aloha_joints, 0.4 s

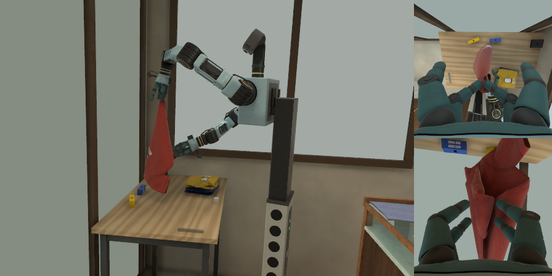R joints 49 24 -97 105 -22 -58 -2, 478 64 1082, 81 43 -41, -47 88 0, 43, tips 18 -30 131, 19 30 131, -19 29 131, -19 -30 131. L joints 128 22 -116 78 -65 83 -26, 558 121 1372, 20 6 -98, 28 -96 0, 112, tips 19 71 129, 19 -70 129, -19 -8 128, -19 8 128. Torso joints 939. Base. Camera -333 1624 1450, 37 -92 -16, -93 -38 4
[2.233, 0.386, -2.031, 1.361, -1.135, 1.453, -0.454, 1.00, 0.019, 0.071, 0.129, 0.019, -0.070, 0.129, -0.019, -0.008, 0.128, -0.019, 0.008, 0.128, 0.851, 0.424, -1.697, 1.830, -0.386, -1.008, -0.030, 0.39, 0.018, -0.030, 0.131, 0.019, 0.030, 0.131, -0.019, 0.029, 0.131, -0.019, -0.030, 0.131, 0.939, 0.000, 0.000, 0.000]

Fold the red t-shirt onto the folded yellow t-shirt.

[2.234, 0.387, -2.031, 1.362, -1.135, 1.454, -0.454, 1.00, 0.019, 0.071, 0.129, 0.019, -0.070, 0.129, -0.019, 0.005, 0.121, -0.019, -0.005, 0.121, 0.855, 0.377, -1.685, 1.735, -0.378, -0.958, -0.022, 0.39, 0.018, -0.030, 0.131, 0.019, 0.030, 0.131, -0.019, 0.030, 0.131, -0.019, -0.030, 0.131, 0.939, 0.000, 0.000, 0.000]
